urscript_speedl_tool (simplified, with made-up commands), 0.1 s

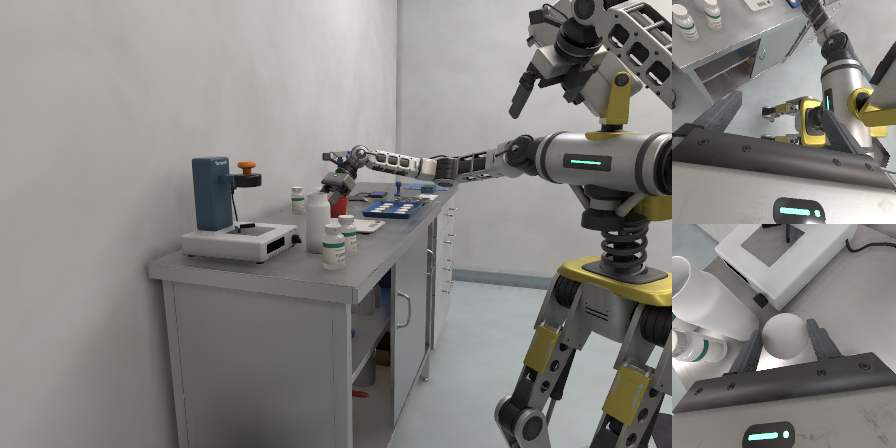R -54 249 1417, -60 70 -39, -54 0 84, 61. L 387 -32 893, -3 66 75, 94 -23 24, 110. Camera 1257, 0 21 98, 100 2 0

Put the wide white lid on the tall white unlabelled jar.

right: speedl(in_tool([0.156, -0.074, -0.138, 0.32, -0.01, -0.32]), a=5)
right: rq_move(144)
left: speedl(in_tool([0.000, 0.000, 0.000, 0.00, 0.00, 0.00]), a=5)
left: rq_move(0)
